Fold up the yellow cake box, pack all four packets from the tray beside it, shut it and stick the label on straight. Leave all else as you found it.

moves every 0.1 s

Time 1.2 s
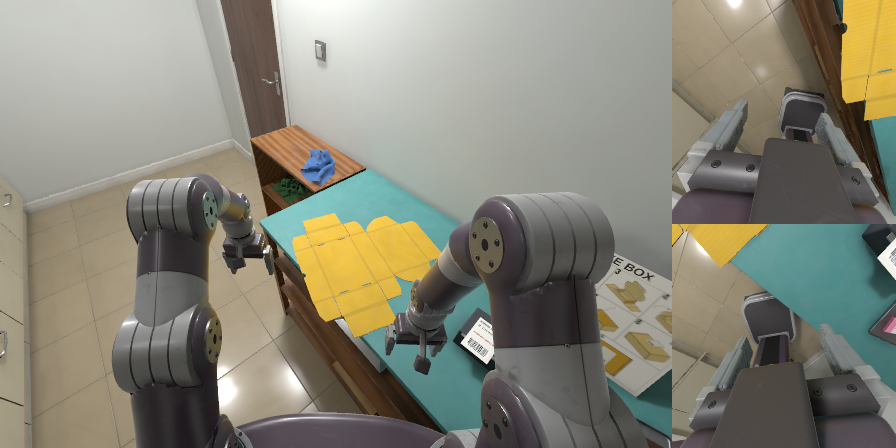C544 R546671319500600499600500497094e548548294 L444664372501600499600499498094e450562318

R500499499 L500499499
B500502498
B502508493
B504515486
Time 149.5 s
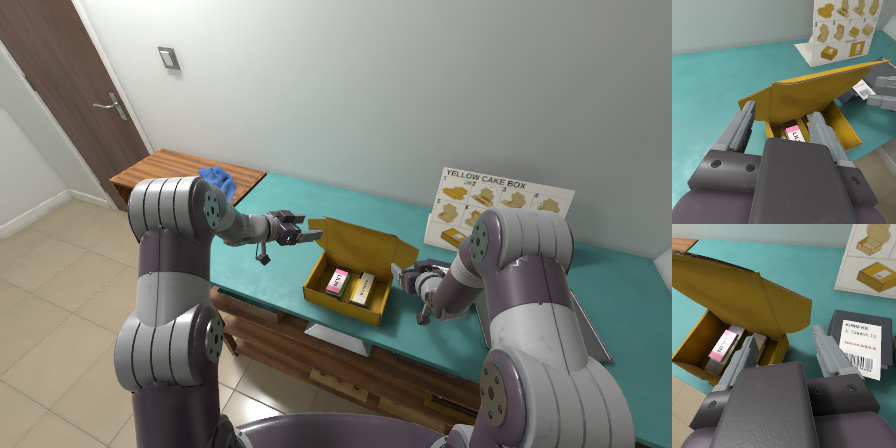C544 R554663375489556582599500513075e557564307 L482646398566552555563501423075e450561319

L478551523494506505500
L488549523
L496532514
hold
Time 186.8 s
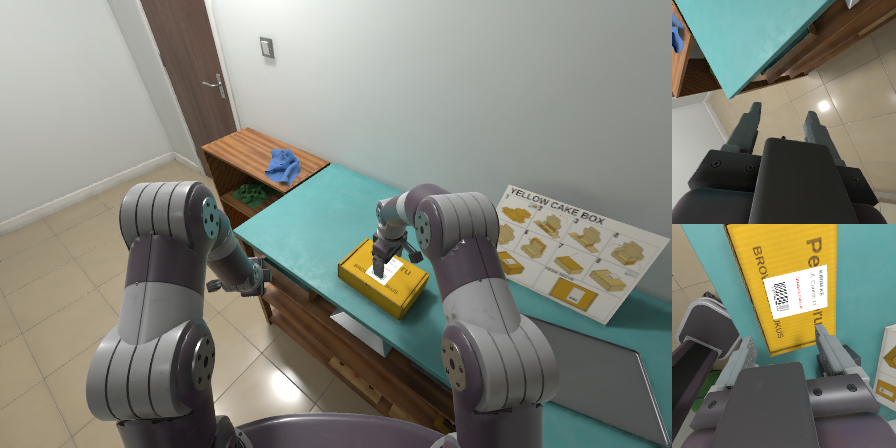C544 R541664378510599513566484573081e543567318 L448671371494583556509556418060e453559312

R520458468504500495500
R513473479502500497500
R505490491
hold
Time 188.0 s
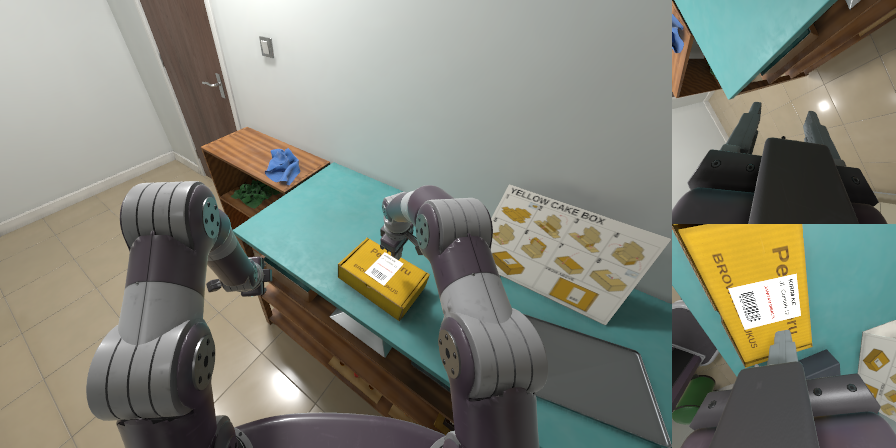C545 R549671391515598516564478574000e545573322 L448671371494583555509556418060e453559311

R507538541503499499500
R506538527503499499500
R505537513
R503527505
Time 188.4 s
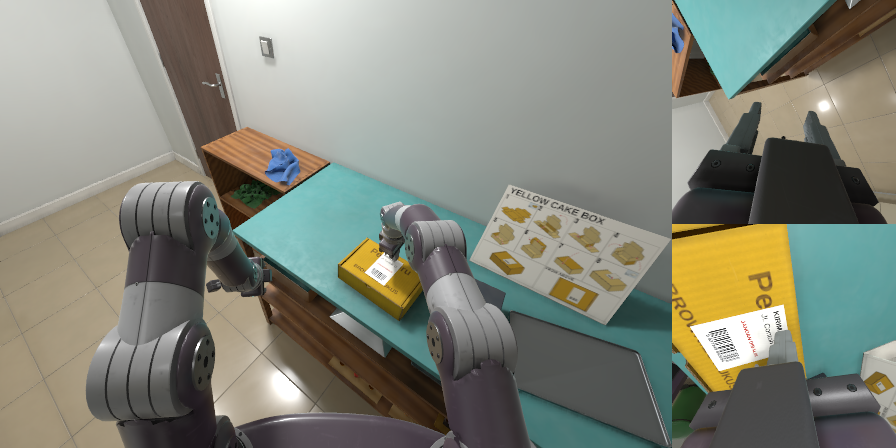C544 R551687402516597517563476574000e546593332 L448671371494583556509556418060e453559311

R501514501
R500505499
hold
R500503499
hold
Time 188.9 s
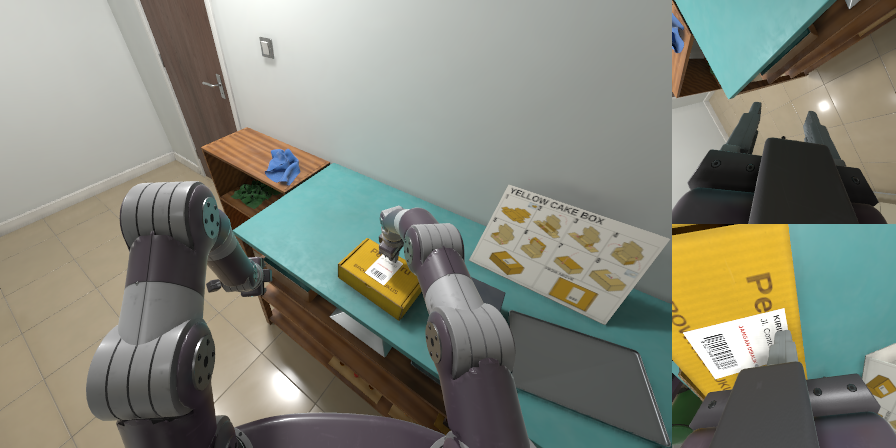C544 R551689402516597519563475574000e546596333 L448671371494583556509556418060e453559312

R500502499
R500496499
R499488498500500500526
R495477494
R492469487500500500540
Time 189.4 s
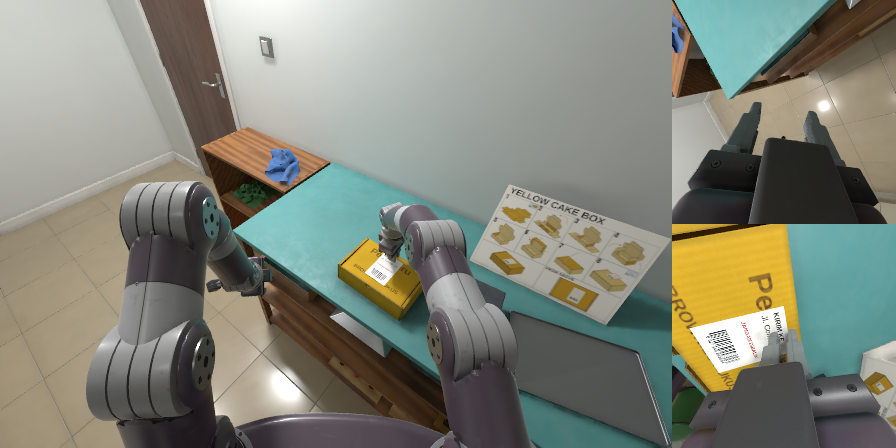C545 R550684401516597519563475574025e545591331 L448671371494583555509556417060e453559311

R492464479499500501526
R495461472498500501531
R499459465
R501459460498500501519
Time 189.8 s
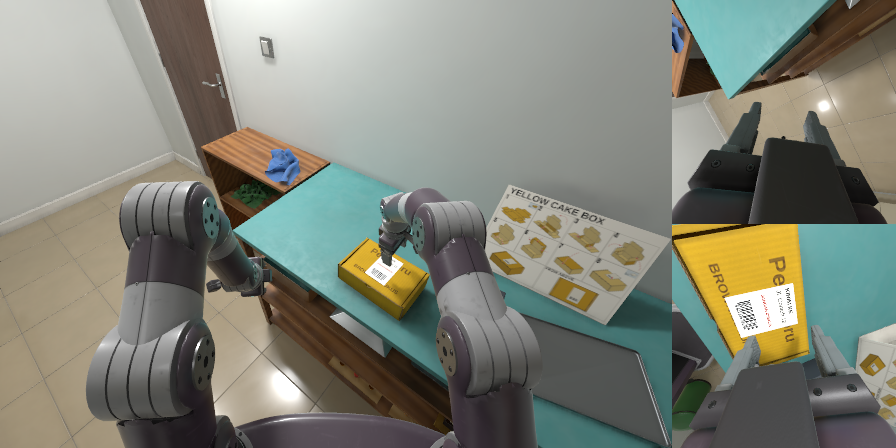C544 R548668391515597518563476574071e545573322 L448671371494583555509556417060e453559312

R502458457
R503461459497501501500
R502475473
R501491490498500501500
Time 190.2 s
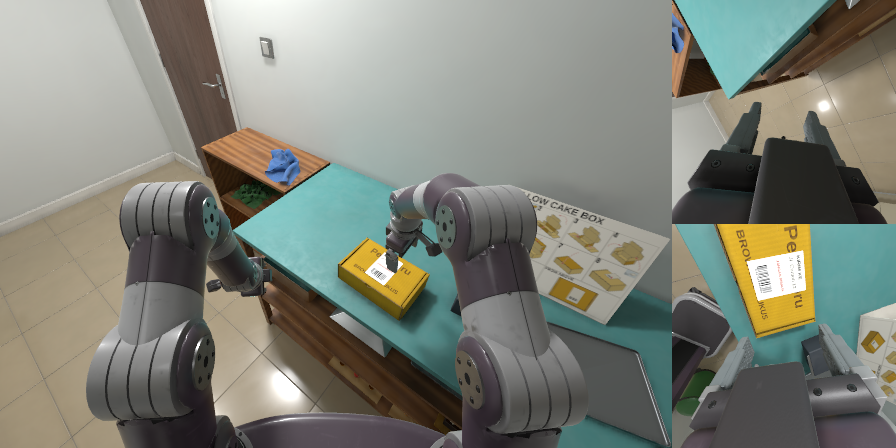C544 R549654376514598517564478574090e546558310 L448671371494583556509556418060e453559312

hold
hold
hold
hold
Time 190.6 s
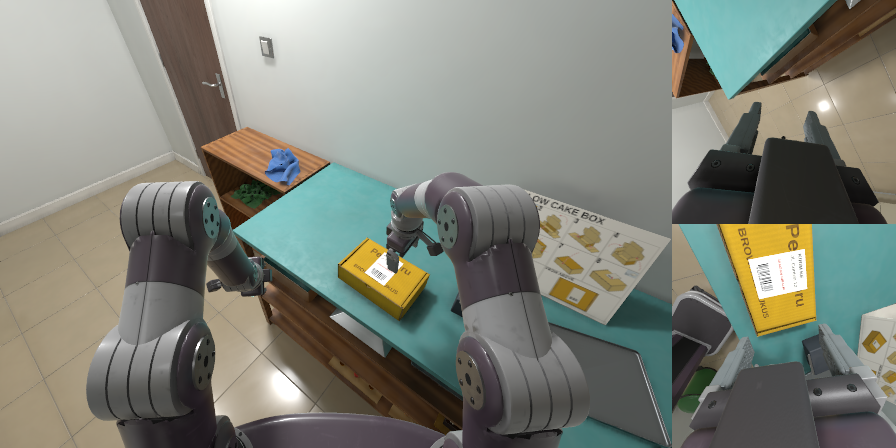C544 R549654376513598515564480574090e546558309 L448671371494583555509556417060e453559312

hold
R500499499
hold
R500499499
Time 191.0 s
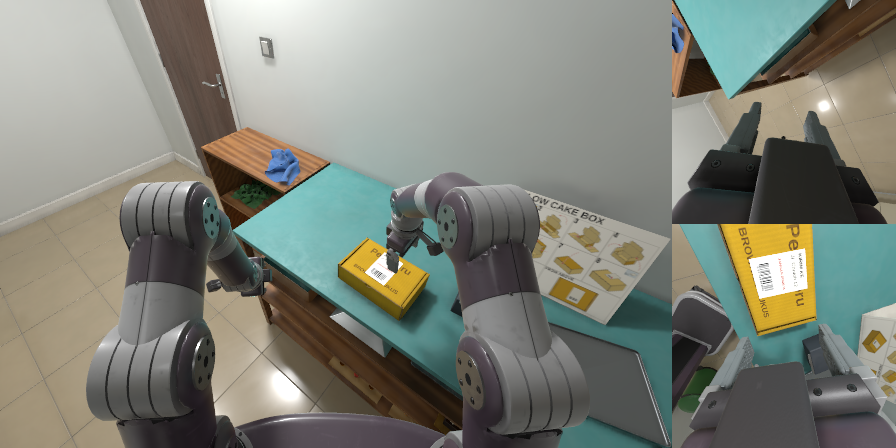C544 R549653376513598515564480574090e546558309 L448671371494583556509556418060e453559312

hold
hold
hold
hold
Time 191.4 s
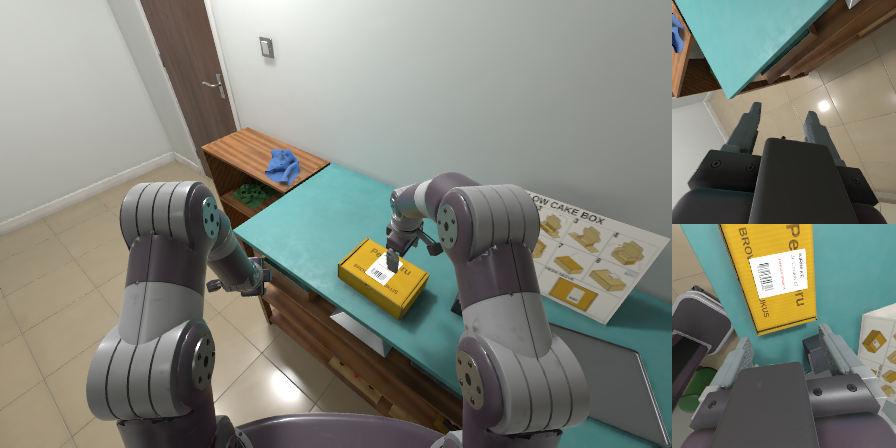C544 R549653376513598515564480574090e546558309 L448671371494583556509556418060e453559312

done
